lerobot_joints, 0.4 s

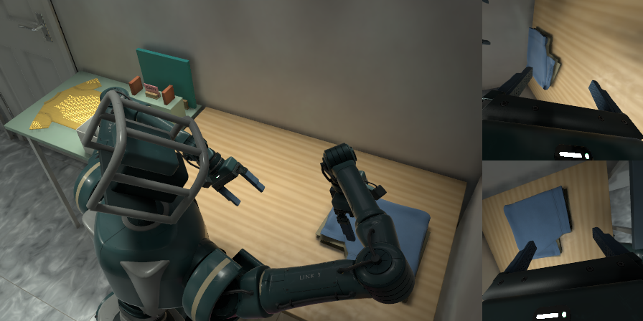R joints 132 51 -120 112 -82 93 129, 440 -288 1069, 17 -27 -95, -96 -26 -10, 110. L joints 102 52 -106 137 -108 35 -63, 359 26 997, 26 -70 -67, -26 62 -74, 110. Torso joints 372. Base. Camera -228 -596 1958, 49 53 -69, 69 -72 -6
{"right_j1.pos": 132.4, "right_j2.pos": 51.3, "right_j3.pos": -119.5, "right_j4.pos": 111.7, "right_j5.pos": -81.9, "right_j6.pos": 92.7, "right_j7.pos": 128.7, "right_grip.pos": 100, "left_j1.pos": 102.3, "left_j2.pos": 52.3, "left_j3.pos": -105.6, "left_j4.pos": 136.9, "left_j5.pos": -107.8, "left_j6.pos": 34.9, "left_j7.pos": -63.4, "left_grip.pos": 100, "t1.pos": 371.6, "forward.pos": 0.0, "left.pos": 0.0, "turn_left.pos": 0.0}

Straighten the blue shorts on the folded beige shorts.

{"done": true}
